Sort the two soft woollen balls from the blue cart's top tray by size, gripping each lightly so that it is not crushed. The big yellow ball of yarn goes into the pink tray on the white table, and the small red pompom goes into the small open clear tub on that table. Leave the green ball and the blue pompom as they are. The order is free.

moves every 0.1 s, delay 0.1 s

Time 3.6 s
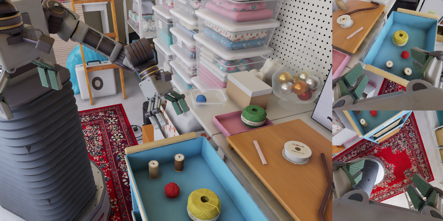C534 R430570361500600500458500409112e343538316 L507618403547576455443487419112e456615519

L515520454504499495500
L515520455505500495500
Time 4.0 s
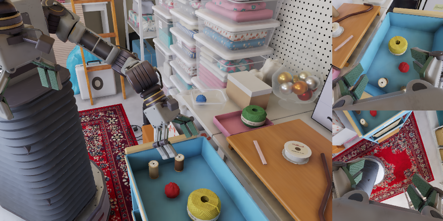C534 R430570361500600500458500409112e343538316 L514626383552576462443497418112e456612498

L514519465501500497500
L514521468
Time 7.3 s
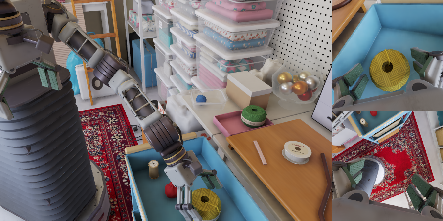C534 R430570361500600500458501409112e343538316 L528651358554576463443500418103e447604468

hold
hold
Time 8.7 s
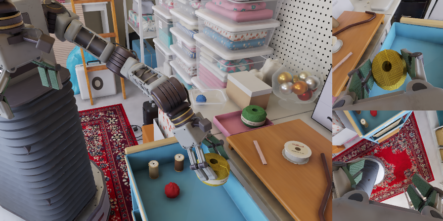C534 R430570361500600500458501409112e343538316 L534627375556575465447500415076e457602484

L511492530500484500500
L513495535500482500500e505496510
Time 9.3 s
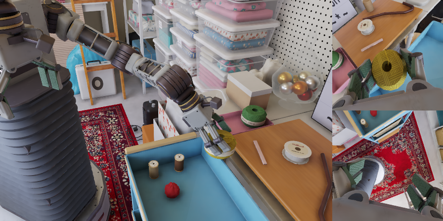C534 R430570361500600500458501409112e343538316 L543624399565575488483499401076e460603493

L517501547501482500500
L517500546500482500500e504497512
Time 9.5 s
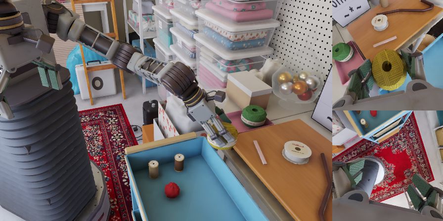C534 R430570361500600500458501409112e343538316 L547624409566576498497500400076e460604497

L516501545500482500500e505495511
L514501540500482500500
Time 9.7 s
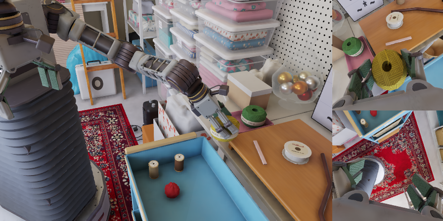C534 R430570361500600500458501409112e343538316 L551625419565576506510499401076e461603500

L512502535501483500500
L511502530501485500500
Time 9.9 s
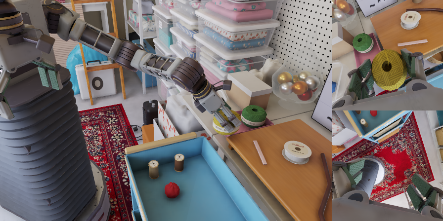C534 R430570361500600500458501409112e343538316 L554625427564576515523500403076e462603500

L510504528500488500500
L512507531500493499500
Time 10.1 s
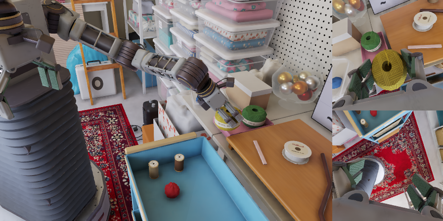C534 R430570361500600500458501409112e343538316 L556626432562576521532500405076e462602501

L514510535
L515513534
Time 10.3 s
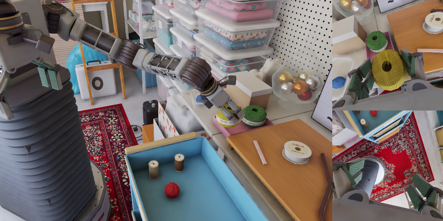C534 R430570361500600500458501409112e343538316 L558627438562575523534500406076e462603503

L513514529500500500500
L510513520
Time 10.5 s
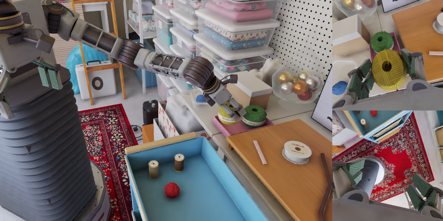C534 R430570362500600500458501409112e343538316 L562630445562575522534500406076e462604508

L506509512
L503505507
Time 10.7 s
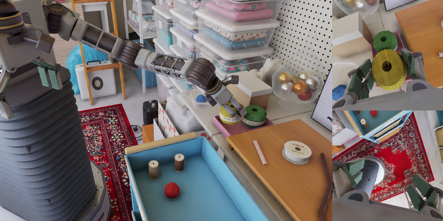C534 R430570361500600500458501409112e343538316 L564633449562575523534500406076e462606511

hold
hold
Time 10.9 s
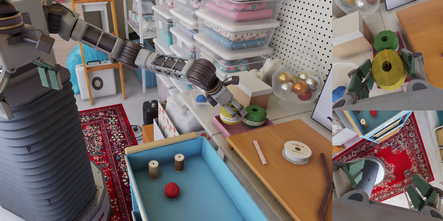C534 R430570361500600500458501409112e343538316 L564633449562575523534500406076e462606511

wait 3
L498500500
hold
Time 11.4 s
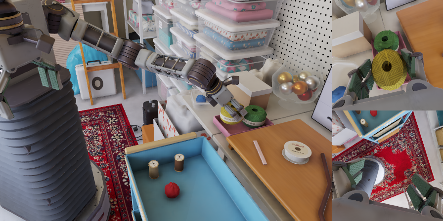C534 R430570361500600500458501409112e343538316 L564633449562575523534500406076e462606511

hold
hold
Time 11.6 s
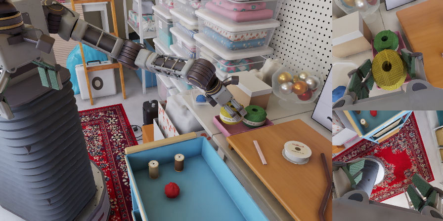C534 R430570361500600500458501409112e343538316 L564633449562575523534500406076e462606511

L506505500
L512509498500500501500
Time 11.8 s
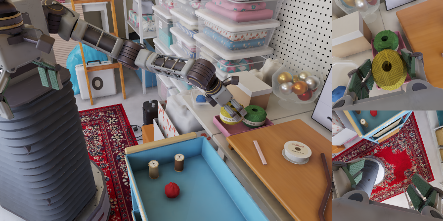C534 R430570361500600500458501409112e343538316 L564633449562575523534500406076e462606510

L509515498e502493489
L502518500
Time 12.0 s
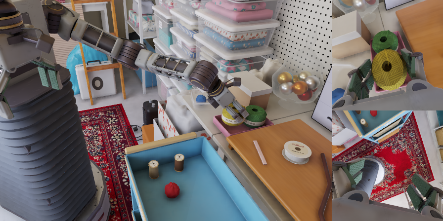C534 R430570361500600500458500409112e343538316 L567636448561576523534501406076e462604507

L499517502
L499513502499500500517
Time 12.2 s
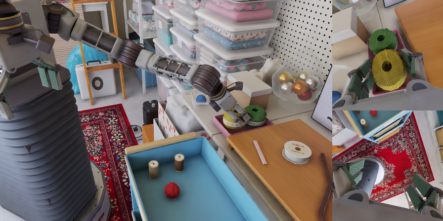C534 R430570361500600500458501409112e343538316 L567640448561576523534501406076e462605508

L500507501
hold
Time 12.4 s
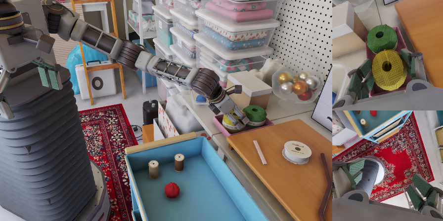C534 R430570361500600500458501409112e343538316 L567642448561576522534500406076e461606507

hold
hold
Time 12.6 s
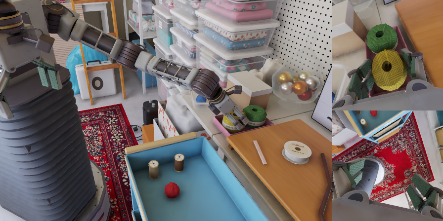C534 R429570361500600500458501409112e343538316 L567642448561576522534500406076e461606507

hold
L499500501
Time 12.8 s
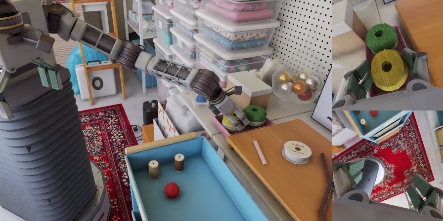C534 R430570361500600500458501409112e343538316 L568643448561576522534500406093e461606507

hold
hold
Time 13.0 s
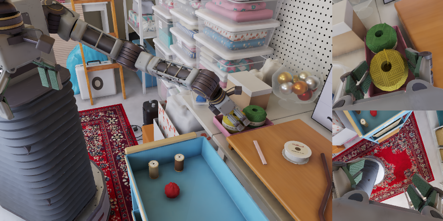C534 R430570361500600500458501409112e343538316 L567643448561576522534500406093e461606507

hold
L498491501
L496481500
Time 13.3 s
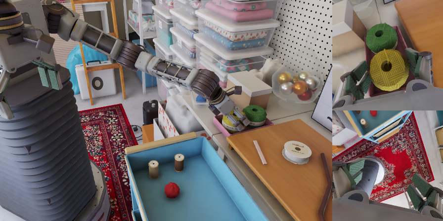C534 R430570361500600500458501409112e343538316 L567642448561576522534500406093e461606508

L493472497
L490470493
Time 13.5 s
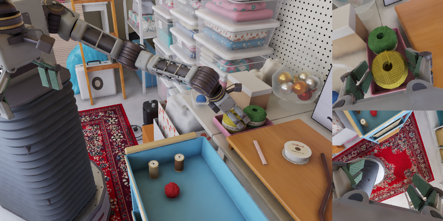C534 R430570361500600500458501409112e343538316 L567639448561576522534500406093e462605508

L485478487500502502500
L480490480500505505483
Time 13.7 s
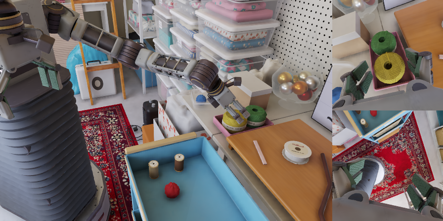C534 R430570361500600500458501409112e343538316 L564630446561576522534500406093e462604508

L474498472499507507500
L468500466499508509500e499497484
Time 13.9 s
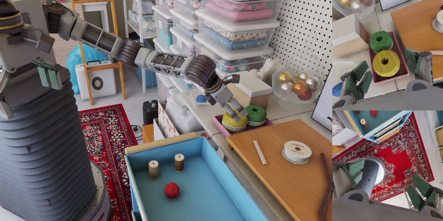C534 R430570361500600500458501409112e343538316 L559629441559579519530501404090e462604506

L464502462499508509500e499496482
L464500461499508509500e497497478
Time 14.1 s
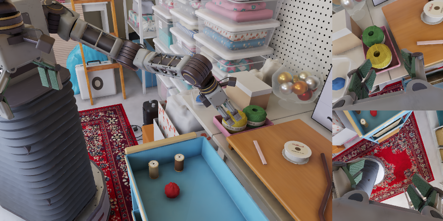C534 R430570361500600500458501409112e343538316 L554629435555582516525502403076e462604504

L464501461499508509500e496498475
L465501462499508509500
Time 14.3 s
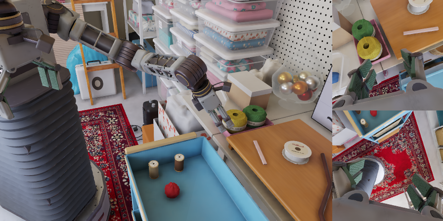C534 R430570361500600500458500409112e343538316 L546629426551585512519503402076e461604500

L464501462499509509500
L464500462499509509500
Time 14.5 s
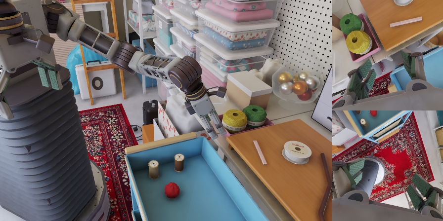C534 R430570361500600500458501409112e343538316 L538629417546588509512503401076e460604495

L464501462499509509500
L464501461499508509500
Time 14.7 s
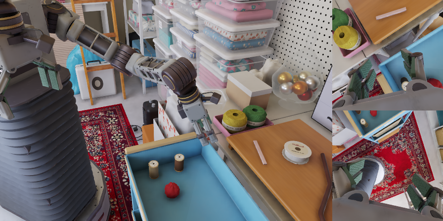C534 R430570361500600500458500409112e343538316 L529629406539592504504503400076e458603487

L464501462499508509500
L465501464499508509500
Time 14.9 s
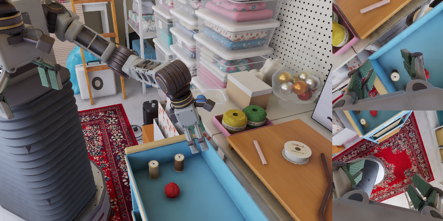C534 R430570361500600500458500409112e343538316 L521629397533594502497503400076e455602481

L470503468499509510500
L474505473499509510500e493487477
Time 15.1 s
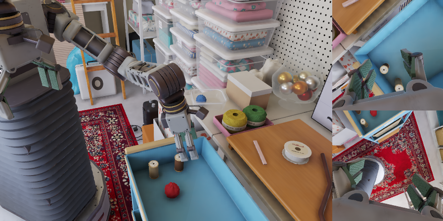C534 R430570361500600500458500409112e343538316 L515630391528596500492502400076e454602478

L477512476499506506500
L479519478
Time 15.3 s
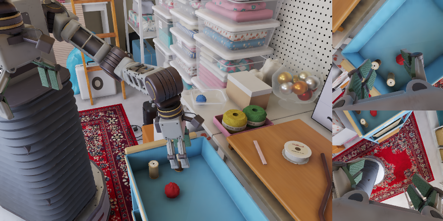C534 R430570361500600500458500409112e343538316 L510631385520598498485501401076e453600473

L484525482
L490527489
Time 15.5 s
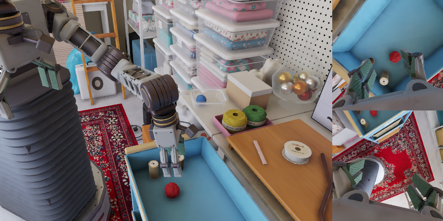C534 R430570361500600500458500409112e343538316 L505634379519598497484500401076e450600470

L495523494
L497515497
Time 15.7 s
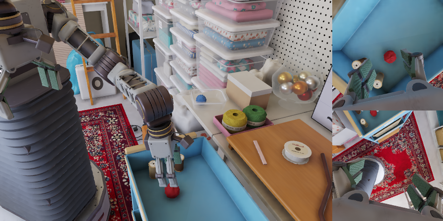C534 R430570361500600500458501409112e343538316 L503640376519598498484501401076e448601467

L498507500
L499502501
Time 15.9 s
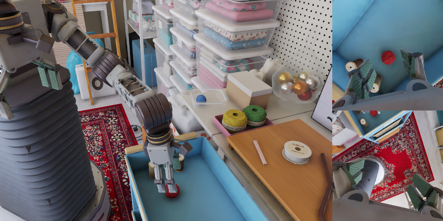C534 R430570361500600500458501409112e344538316 L503644375519598497484500401076e447602467

hold
hold
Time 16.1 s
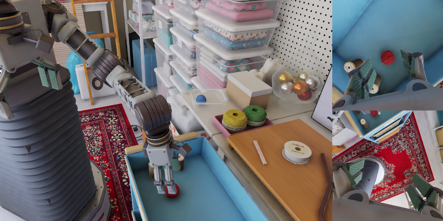C534 R430570361500600500458501409112e344538316 L503644375519598497484500401076e447602467

L501508502
L502516502499501500500
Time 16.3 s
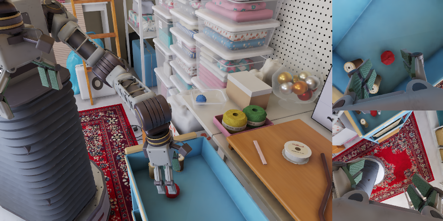C534 R430570361500600500458501409112e343538316 L503645375519598497484500401076e447603467

L501521502
L501521502
